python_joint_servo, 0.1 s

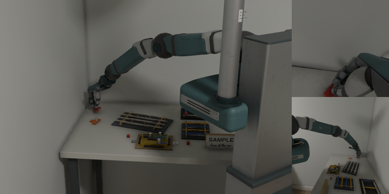R joints -13 92 34 13 -1, 816 191 37, 8 1 -100, 97 23 8, 3, tips 14 37 124, 22 54 127, 4 56 126. Torso joints 775. Camera -823 923 768, 79 -50 -36, -53 -85 0
arm.servo_j([-0.228, 1.602, 0.585, 0.224, -0.011])
arm.gripper.move(0.003)
arm.move_thumb(0.014, 0.037, 0.124)
arm.move_index(0.022, 0.054, 0.127)
arm.move_middle(0.004, 0.056, 0.126)
torso.move(0.775)

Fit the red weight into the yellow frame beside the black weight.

arm.servo_j([-0.245, 1.427, 0.771, 0.288, -0.147])
arm.gripper.move(0.000)
arm.move_thumb(0.015, 0.043, 0.124)
arm.move_index(0.021, 0.049, 0.125)
arm.move_middle(0.004, 0.055, 0.125)
